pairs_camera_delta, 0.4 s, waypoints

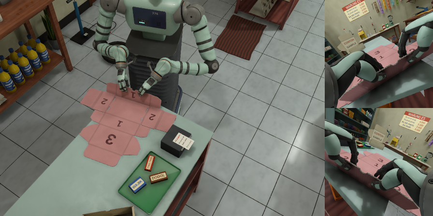R -200 -108 1710, 29 82 50, -31 57 -76, 11, tips 13 27 105, 18 53 106, 3 50 106. L -122 -83 1693, -49 57 66, 37 -55 75, 3, tips 13 -29 104, 18 -45 105, 4 -45 105. Base. Camera 2180, 2 -59 -80

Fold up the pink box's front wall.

R: position x=+0 y=+0 z=+0 grip=-11 thumb thumb_x=+0 thumb_y=+9 thumb_z=+0 index index_x=+0 index_y=-11 index_z=-1 middle middle_x=+0 middle_y=-7 middle_z=+0 | L: position x=-2 y=+5 z=-6 rotation rx=+6.7 ry=+2.3 rz=-1.6 grip=-3 thumb thumb_x=+1 thumb_y=-14 thumb_z=-5 index index_x=-1 index_y=+11 index_z=-4 middle middle_x=+0 middle_y=+6 middle_z=-2 | base forward=+0 left=+0 turn_left=+0.0
